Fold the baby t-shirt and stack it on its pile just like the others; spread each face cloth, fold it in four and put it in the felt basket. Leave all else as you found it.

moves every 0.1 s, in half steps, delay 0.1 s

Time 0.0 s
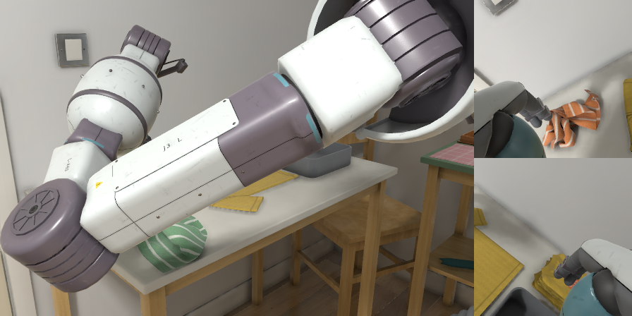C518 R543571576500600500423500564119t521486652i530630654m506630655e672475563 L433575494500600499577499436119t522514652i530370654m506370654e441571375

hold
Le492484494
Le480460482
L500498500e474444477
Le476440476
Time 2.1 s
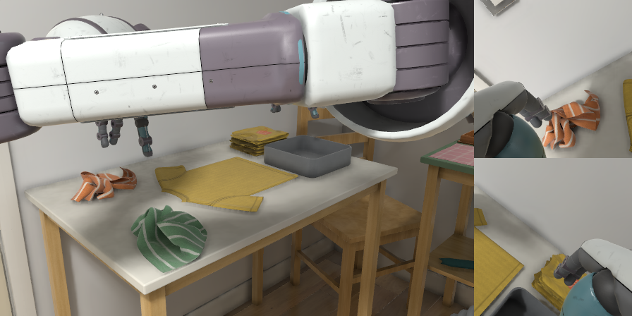C518 R543571576500600500423500564119t521486652i530630654m506630655e672475564 L433575494500600499577499437119t522514652i530370654m506370654e428522364

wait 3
L500502500
R500502500 Le500490500
Re498494504 Le502486498
hold
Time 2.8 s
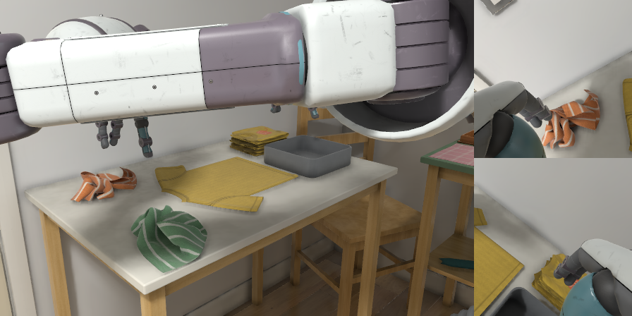C518 R543571576500600500423500564119t521486652i530630654m506630655e671475564 L433575494500600499577499437119t522514652i530370654m506370654e428520364

Re496490504 Le502490500
Re494490506 Le502488500
Re494486506 Le504482498
Re492486506 Le504484498
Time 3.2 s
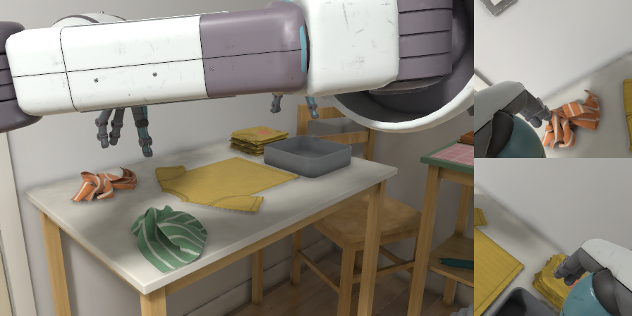C518 R543571576500600500423500564119t521486652i530630654m506630655e670472565 L433575494500600499577499437119t522514652i530370654m506370654e428517364

R500502500e492484506 L500504500e504482500
Re492482508 Le504482500
Re490480508 Le506480500
Re488478508 Le506478500
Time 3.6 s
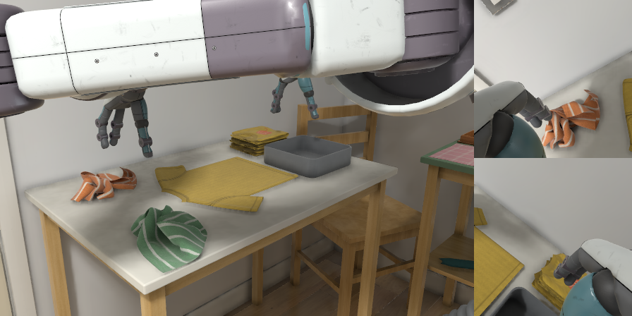C518 R543571576500600500423500564119t521486652i530630654m506630655e668468566 L433575494500600499577499437119t522514652i530370654m506370654e429513364

Re488478508 Le506478500
R500502500e486476506 Le506476500
Re486474506 Le506474500
Re484474506 Le508476500
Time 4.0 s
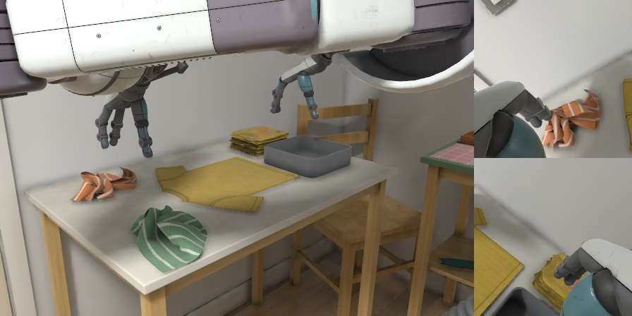C518 R543571576500600500423501564119t521486652i530630654m506630655e665463568 L433575494500600499577499437119t522514652i530370654m506370654e431508364

Re484472506 Le508474500
Re484472506 Le508474502
Re484474506 Le510476502
Re484474504 Le510476500
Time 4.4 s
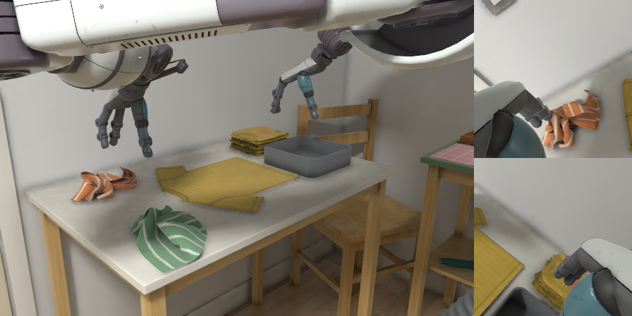C518 R543571576500600500423501564119t521486652i530630654m506630655e662457569 L433576494500600499577499437119t522514652i530370654m506370654e433503364

Re484476504 Le510476502
Re486480502 Le508480502
Re488480502 Le508478502
R500498500e488482502 L500500500e508482502
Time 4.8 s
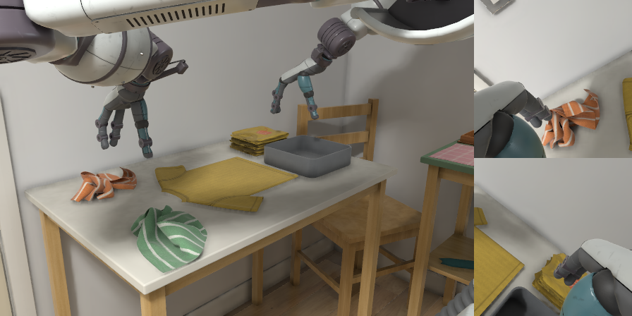C518 R543571576500600500423501564119t521486652i530630654m506630655e658452570 L433575494500600499577499437119t522514652i530370654m506370654e434498365

Re490484500 Le508482500
L500498498
Re494490500 Le506488500
R500498500
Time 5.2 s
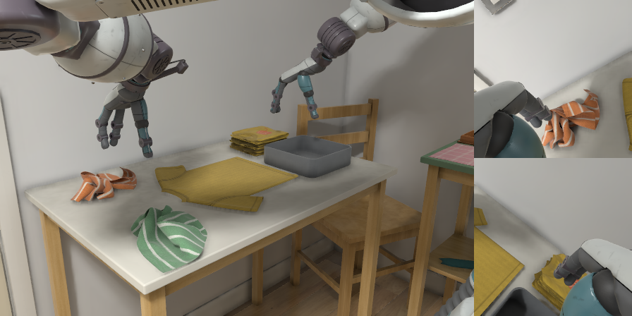C518 R543571576500600499423501564119t521486652i530630654m506630655e656450570 L433576494501600499577499437119t522514652i530370654m506370654e436496365

L498490504
hold
hold
hold
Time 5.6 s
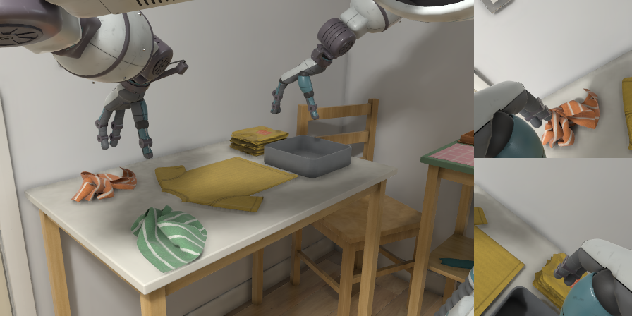C518 R543571576500600499423501564119t521486652i530630654m506630655e656449570 L433575494501600499577499437119t522514652i530370654m506370654e436495365

hold
R498500496t500501500i500499500m500499500 L508500500500502500500t500499500i500501500m500501500
R496500490t500504501i500496501m500495500 L516500500t500496501i500504501m500505500
R494502482500502500500i500495501 L530502497500502500500i500505501
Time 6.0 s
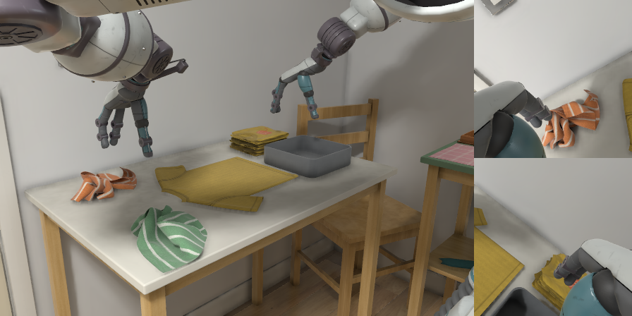C518 R542571576500600499423501564119t521487652i530629654m506630654e656449570 L434575494500600499577499436119t522513652i530371654m506370654e436495365

R490502474t500506501i500493501m500495500 L544504497500502500500t500494501i500507501m500505500
R487504464500504500500t500507501i500494500m500495500 L558506497500502500500t500493501i500506500m500505500e502504506
R485506458t500506500i500496500m500494500 L566506497500504500500t500494500i500504500m500505500e502504510
R483508452500504500500t500505500i500496500m500495500 L576506497500504500500t500495500i500504500m500505500e502510512
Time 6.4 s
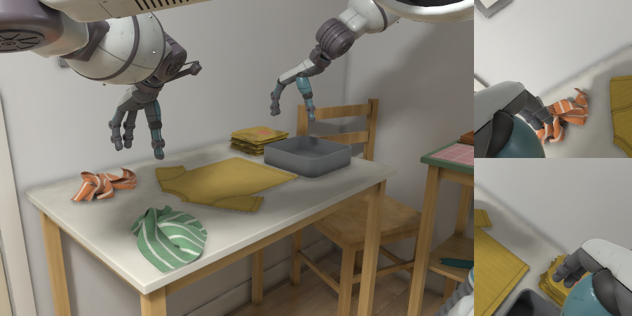C518 R540572569500600499424501566107t522495653i530620655m506623654e651449572 L444576493500600499576499435106t522505653i530380655m506377654e436496366

R483512450500506500500t500505500i500495500m500494500 L584514494500504500500t500496500i500505500m500506500e502518516
R481510448502506502500t500505500m500495500 L590512496500506500500t500495500m500505500e502520520
R481512446500504502500t500506500i500495500m500494500 L592510496500506500500t499495500i500505500m500506500e502520526
R481514446500504500500i500496500m500495500 L596514496500504500500t499496500i500504500m500505500e503524532
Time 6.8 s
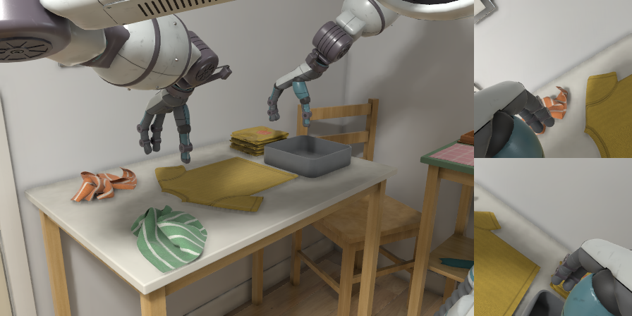C518 R536574559500600500427500568094t522501653i530615655m506616654e642452574 L462579492500600500573500432095t522500653i530385655m506384654e437500371

R481512448500506500500t500505500i500495500m500494500 L596514496500504500500t500495500i500506500m500506500
R483514452t500504500i500493500m500495500 L594516496500506498500t500492500m500505500
R485516456500504500500t500506500i500495500m500494500 L588516496t500495500i500505500m500506500e507530540
R487516462500504500500t500508500i500493500m500492500 L584516496500504500500t500494500i500504500m500505500e509526544
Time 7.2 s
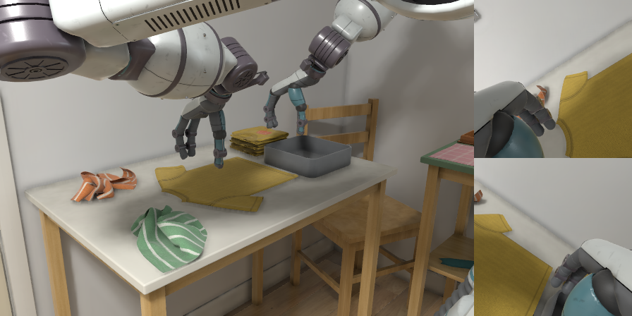C518 R533577548500600500429500571082t522506653i530608655m506609654e631454576 L482582491500600500571500430081t521493653i530391655m506390654e438507378

R491516466t500510500i500495500m500494500 L578516497498504500500t500496500i500506500m500506500
R494516476t500511500i500493500m500493500 L568516499498504500500t500493500i500508500m500505500
R498518484500502500500t500509500m500495500 L560518499500504500500t500491500i500505500m500506500
R500520492t500502500i500495500m500495500e478508502 L544518499t500490500i500505500m500508500
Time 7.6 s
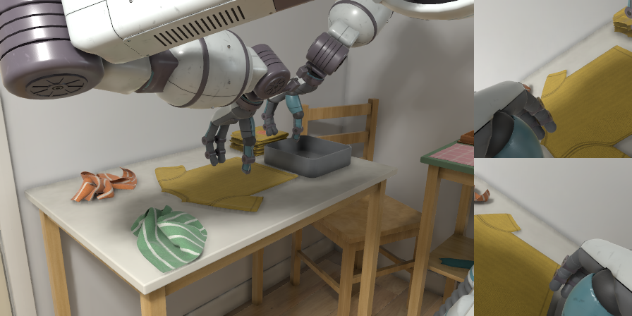C518 R531581542500600500431500572063t522518653i530601655m506601654e624457577 L498585491500600500569500428068t521486653i530399655m506397654e441514386

R502524496t500502500i500495500m500495500e476504500 L532518499t500491500i500505500m500506500e506516520
R502532498t500502500i500495500m500495500e480512502 L520522500t500497500i500505500m500505500
R500536498t500503500i500495500m500495500e482520502 L512524502t500498500i500505500m500505500
R502546498t500504500i500495500m500495500e480526504 L510534500t500497500i500505500m500505500
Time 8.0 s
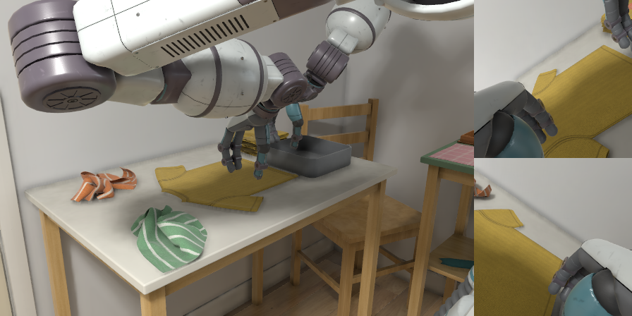C518 R531586541500600500431500573054t522521653i530595655m506595654e619460577 L504589491499600500569501427053t521478653i529404655m506404654e443518390

R500542500t500504500i500495500m500495500e470518501 L508530502i500505500m500505500
R504546498t500504500e470522501 L508538500t500496500i500505500
R502540500t500504499i500496499e480524500 L506534502t500494499i500505499
R502538500t500513498i500490498m500496499e486526502 L506534500t500499500i500502500
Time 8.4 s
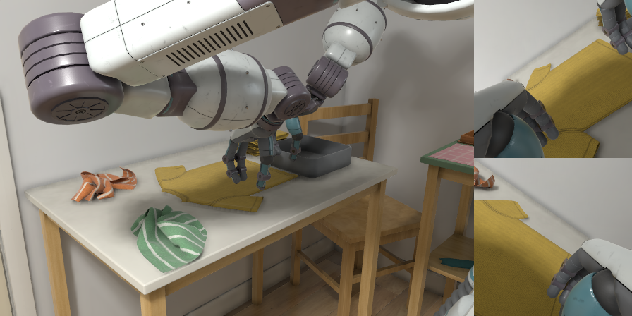C518 R532596541500600500431500573044t522525653i530590655m506590654e613464578 L506597491500600500569500427044t521474653i529410655m506410654e444522391

R500532500t500502500i500497500m500497500 L506528500t500498500i500503500m500504500
R502524500i500501500m500499500 L504522500t500496500m500502500
R500512500t500503500i500499500m500497500 L502514502t501487498i500508499m500504499
R500506498t500499500i500501500m500499500 Lt500499500i500501500m500501500
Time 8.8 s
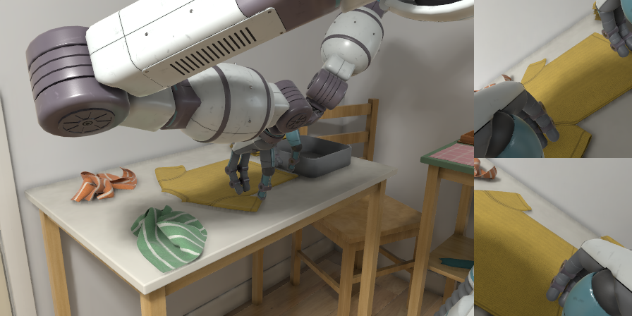C518 R532602541500600500431500573037t522529653i530586654m506587654e611468578 L507602491500600500569500427036t522470653i529414655m506413654e446525391

Rt500503500i500498500
R500500500t499498501i500502501
hold
R500502500t500498500
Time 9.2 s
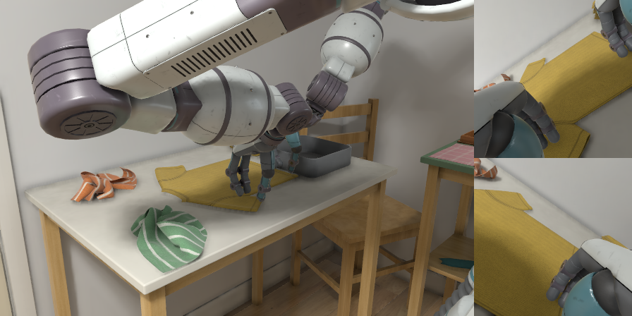C518 R532603540500600500431500573035t521531654i529586655m506586654e611469578 L507603491500600500569500427035t521470653i529415655m506414654e446525391

R502508498 L500506500
R502514498 L500514498
R504520498 L500522498500500498500
R504522498 L500522498
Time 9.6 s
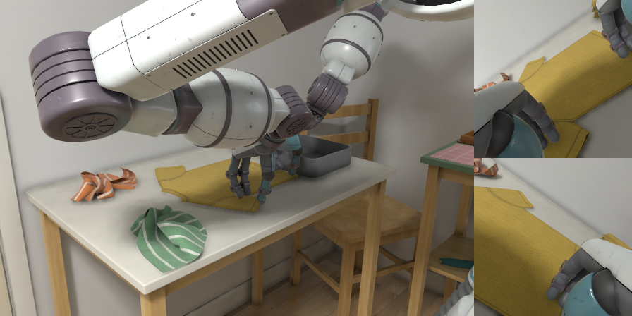C518 R532605540500600500431500573036t521530653i529586655m506586654e610471578 L507605491500600500569500427036t521470653i529415655m506414654e446526390

R504522496 L502522498
R502518496 L502518498
R502512498 L500512500
R500508500 L500508500
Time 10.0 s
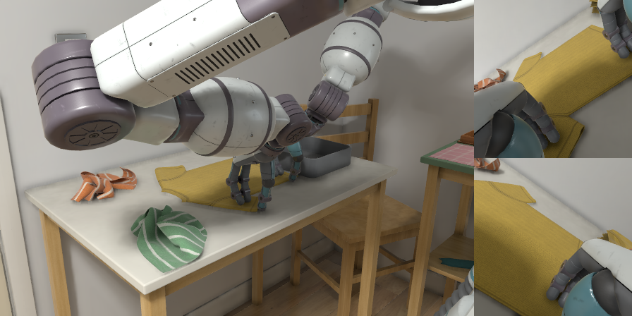C518 R533609539500600500431500573036t521530653i529586655m506586654e609473578 L507609491500600500569500427035t521470653i529415654m506414654e447528390

R500506500 L500508500i500499500
R500506500498498500500 Li501498500
Ri501500500m499501500 L500506500
Lm499499501
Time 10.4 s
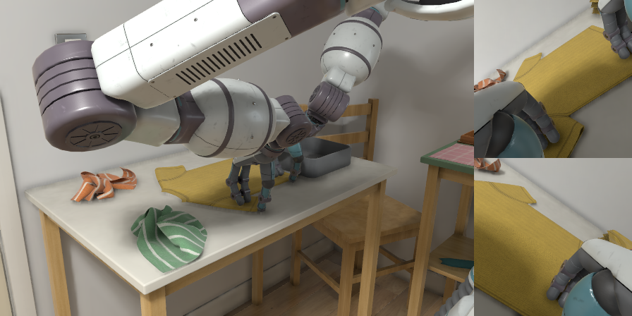C518 R533609539499600500431499572036t522530653i529586655m506586654e608473578 L507609491500600501569500427035t521470653i530415654m506414654e447529389

hold
Rm500501501 L500504500i500498501
R500504500
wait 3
Rt499500500
hold
hold
Re472484495
Rt500501500m501500500 L498506500t500499500i500501500m501500500
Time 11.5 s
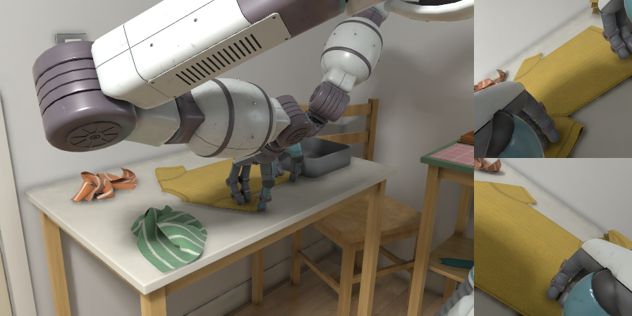C518 R533609539499600500431499572036t521530653i530586655m506586654e607472577 L507609491500600501569501427036t521470653i530414655m505414654e447529390

R498504502t501505499i500497499m500498499 Lt500495499i500504499m500502499
R498504502t501512498i499492499m500496499 L498506500t500497500i500503500m500503500
R498504502t502521495i499486497m500493498 L498506502t500495499i500504499m500501500
R498504502t502523493i500485496m500492498 L498506502t501484496i500511498m500505499
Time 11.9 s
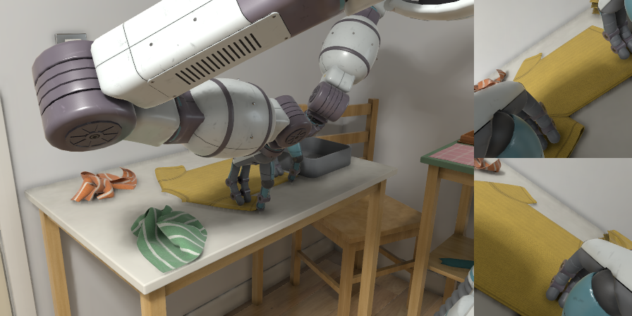C518 R532609540499600500431500572025t522537652i530582654m506583654e605471577 L507609491500600501569501427030t521467653i530417654m506416654e447528389

R498504502t503527490i500481494m500489497 L498506502t503471491i500518494m500509497
R498502502m500491498 Lt504468488i499521493m500511496
R498502504t501510497i500491497 L498502502t503478491m501509497
R498504504t501506499i500491498m500496500 L498502502t502483493i499513496m501506499
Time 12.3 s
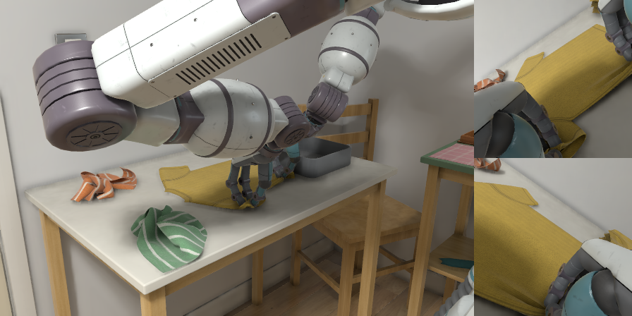C518 R532610540500600500431500572000t523558646i530570651m506572651e605471577 L507610492500600500569500427000t523447648i529429651m506426650e448528390

R498504502t501503500i499493498 L496504502t502485494i500513496
R498504502t501502501i499493499m500499501 L498506502t502485494i500514496m500503501
R496506502t501499501i499495499m500500501 L496508502t502487495i500513496
R496506504 Lt502486495m500502500
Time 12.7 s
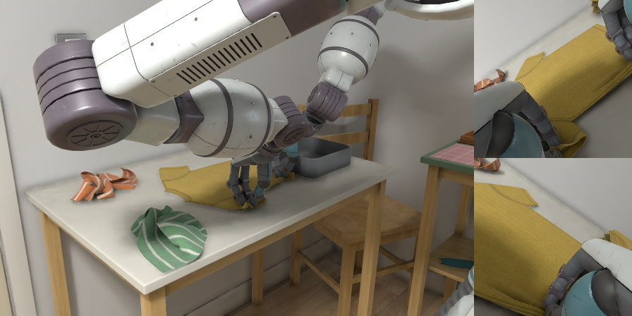C518 R532610541499600500431500572000t522557648i529569652m506570651e605470577 L506610492500600500569500427000t522447648i529430652m507431651e448528390

Rt501500501i500496499 L496506504t502487496i500512497m500502500
R498508504t501505499i500493498m500498500 L496506504498500500500t502485495i500513496m500502500
R498506504t502507498i500492498 L496508504
R498506504t503517493i500486495m500494499 L496508504t503479491i500517493m500505498
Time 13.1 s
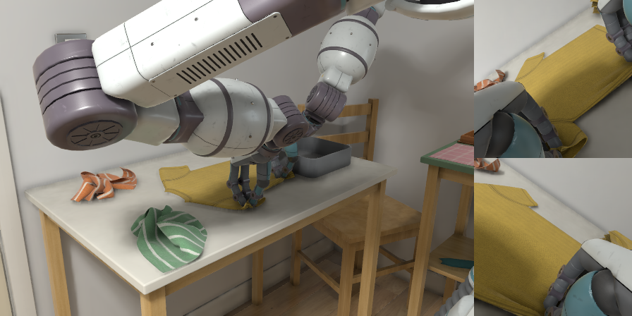C518 R531610541499600500431500572000t522555649i529568652m506569652e605470577 L506610492500600500569500427000t522448650i529431653m507432651e448528390

R496506504m500495498 L496506504
R496506506t504522490i499483492m501493497 L494506504t503475489i499520492m500506498
R496506506t504523489i499481491m501494497 L496506504t504474488
Rt504523489 L496506504t504473488i499521491m500506498
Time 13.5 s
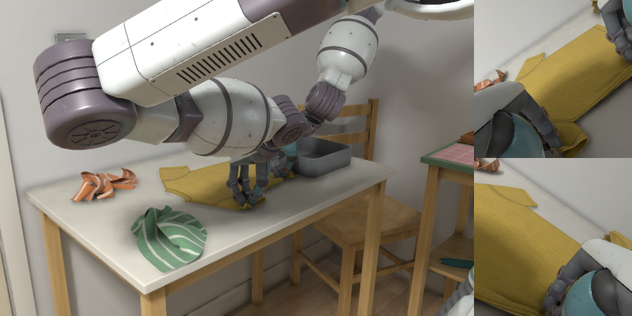C518 R531609542499600500431500572000t521557649i530567653m506565651e605470577 L505609493500600500569500427000t521448650i529431653m506433651e447528390

R498506502t505523489 Lt505472487i501522490m500507497
R498504500t504523489m500494498
Ri495481492 L498506500
R498506500 Li499523490m501508497
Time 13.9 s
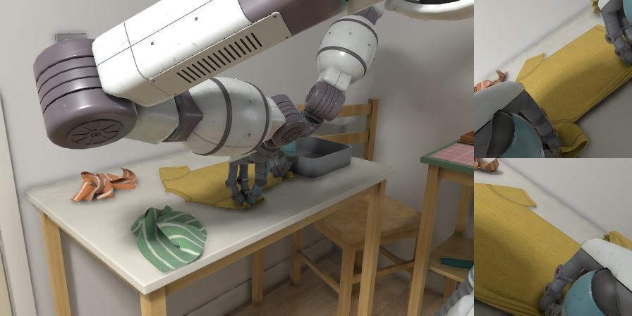C518 R531609542500600500431500572000t522559649i534567653m506564651e605470577 L505609493500600500569500427000t521447650i530431654m505433652e447528390

Rt504523489i497479491
Rt506524488i502477490m500494497 L502504502t505473487
Lt505472487m501508496
Ri502476489 Li498523490
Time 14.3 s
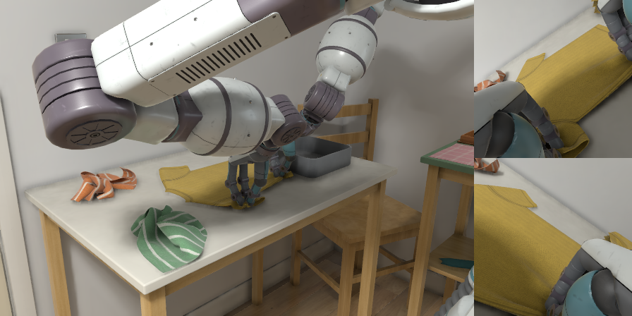C518 R530609542499600500431500572000t520559649i528568654m506563651e605470577 L505609493500600500569500427000t521447650i531431654m506433652e447528390

Rm501494497
L500506500m501509496
Lt504471486
hold
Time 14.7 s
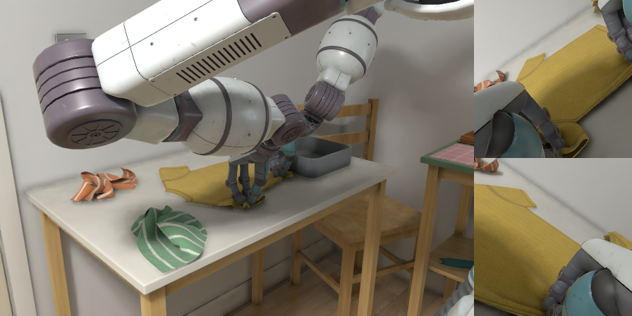C518 R530609542499600500431500572000t520559649i529568654m506563651e605470577 L505609493500600500569500427000t522447651i533432654m506433653e447528390

Lm500509496
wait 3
Lm501509496
R500506500 L500502502i496523490
R500504500498500496500 L500494502498500498500
R500500500496500496500 L498486502496500496500t504470485i496523489
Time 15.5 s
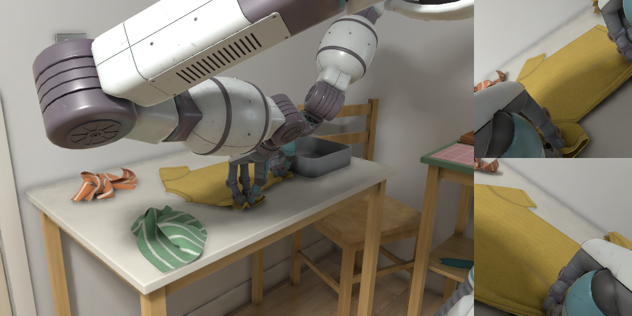C518 R530609542500600499431500572000t520559649i529568654m506563651e605470577 L505609493501600500569499427000t522447651i533433654m506434653e447528390

R500498502496500496500 L496480504496500496500t504469485i496523489m501509495
R498494502496500496500 L496478506496500496500
R498492502496502494500 L496476506496500496500
R498492502496502494500 L492474508494500494500i497524489m500510495e490474508
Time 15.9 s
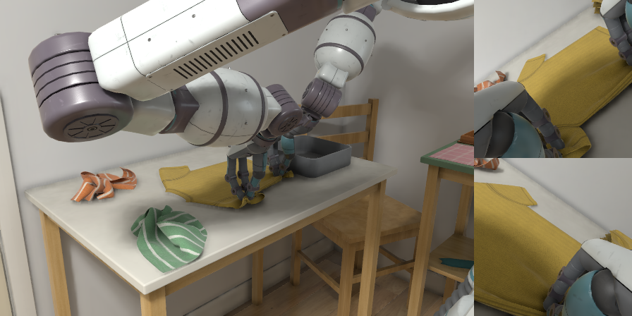C518 R530608542503600496431505572000t520559649i529568654m506563651e604467577 L504604494503600497569495428000t522447651i532432654m506434653e446525391

R496490504494500494500m501494497 L488474510494502494500e488472510
R496490506494500494500 L484472516494502494500e490474510
R496492504494500494500 L484474518494500494500t505469485i498525488e492478510
R494488506494500494500 L480472522494500494500e492476512
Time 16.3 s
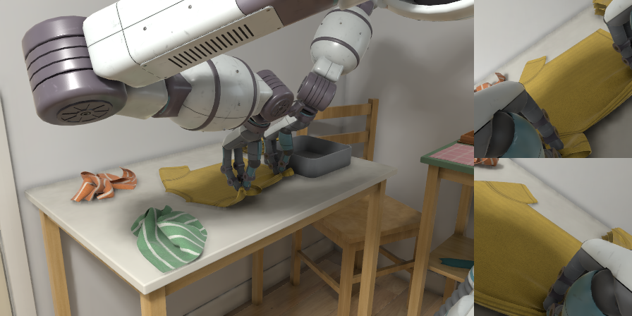C518 R530606543507599492432510572000t520559649i529568654m506563652e603462576 L501598497508599492568489427000t521447651i530432655m505435653e444519393

R494492506494500494500 L480476522494500494500e494476514
R494492506494500494500 L477476526494500494500
R492490508494500494500 L473474531494500494500
R492494508494500492500 L473480531494500494500
